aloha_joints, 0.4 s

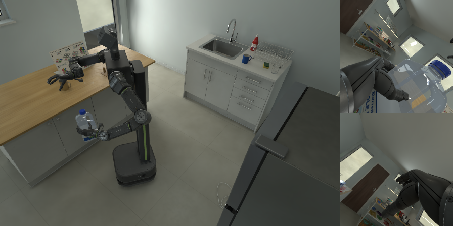R joints 75 18 -76 124 -6 -66 75, 484 135 1374, 68 50 -53, 43 32 85, 80, tips 13 -7 104, 17 85 105, 3 86 105, -10 87 103, -24 86 87. L joints -52 55 17 113 2 35 135, 359 304 1134, 28 -96 0, -96 -28 0, 61, tips 13 -2 105, 17 -76 106, 2 -76 105, -12 -76 102, -24 -76 91. Torso joints 925. Base. Camera 160 1573 2287, -25 -71 -66, -95 30 4
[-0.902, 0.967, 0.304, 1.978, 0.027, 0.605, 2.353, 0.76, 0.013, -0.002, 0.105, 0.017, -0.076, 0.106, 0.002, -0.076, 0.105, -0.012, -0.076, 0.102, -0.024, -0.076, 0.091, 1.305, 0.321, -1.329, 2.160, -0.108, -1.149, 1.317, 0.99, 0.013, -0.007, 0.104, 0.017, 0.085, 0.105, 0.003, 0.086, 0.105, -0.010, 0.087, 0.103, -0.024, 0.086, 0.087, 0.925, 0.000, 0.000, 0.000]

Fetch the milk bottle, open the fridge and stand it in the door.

[-0.901, 0.975, 0.302, 1.986, 0.032, 0.590, 2.363, 0.58, 0.023, -0.044, 0.096, 0.017, -0.057, 0.105, 0.003, -0.064, 0.104, -0.011, -0.071, 0.102, -0.022, -0.072, 0.092, 1.302, 0.330, -1.327, 2.160, -0.107, -1.140, 1.319, 0.98, 0.013, -0.007, 0.105, 0.017, 0.085, 0.106, 0.003, 0.086, 0.105, -0.011, 0.087, 0.103, -0.024, 0.086, 0.087, 0.926, -0.046, 0.015, 0.168]
